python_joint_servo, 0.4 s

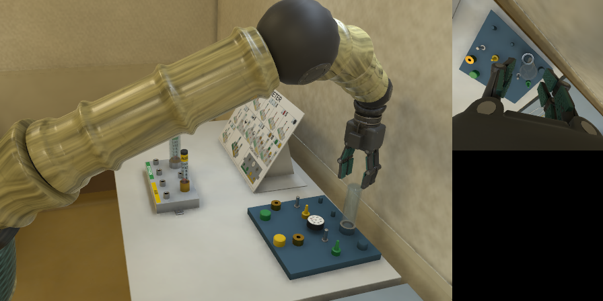R joints 128 38 22 74 -47 -64 16, 865 -506 199, 1 0 -100, -14 -99 0, 55. Torso joints 691. Base. Camera -102 -822 743, 71 54 -45, 62 -78 3
arm.servo_j([2.228, 0.671, 0.388, 1.290, -0.812, -1.117, 0.271])
arm.gripper.move(0.055)
torso.move(0.691)
base.move(0.000, 0.000, 0.000)

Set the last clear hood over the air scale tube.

arm.servo_j([2.175, 0.676, 0.391, 1.298, -0.828, -1.061, 0.280])
